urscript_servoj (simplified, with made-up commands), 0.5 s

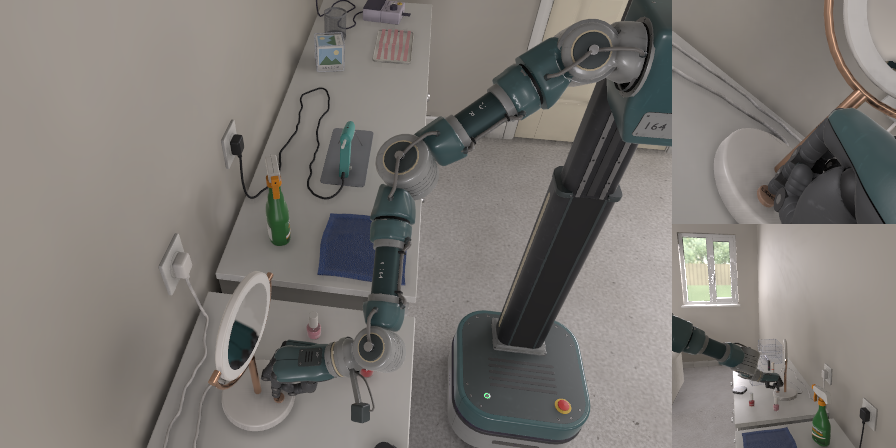R joints 34 54 -57 59 5 -74 112, 504 -623 36, 3 -41 -91, 9 -91 41, 0, tips 21 44 80, 17 47 124, 6 44 75, -10 40 66, -22 39 60. Torso joints 815. Camera 939 -454 932, -69 -10 -71, -15 99 0
servoj([0.6001, 0.9411, -0.9865, 1.0344, 0.0820, -1.2859, 1.9617])
rq_move(255)
set_thumb([0.021, 0.044, 0.080])
set_index([0.017, 0.047, 0.124])
set_middle([0.006, 0.044, 0.075])
set_ring([-0.010, 0.040, 0.066])
set_little([-0.022, 0.039, 0.060])
set_torso([0.815])

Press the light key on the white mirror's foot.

servoj([0.5984, 0.9153, -0.9887, 0.9893, 0.0689, -1.2606, 1.9703])
set_thumb([0.022, 0.045, 0.081])
set_index([0.017, 0.048, 0.125])
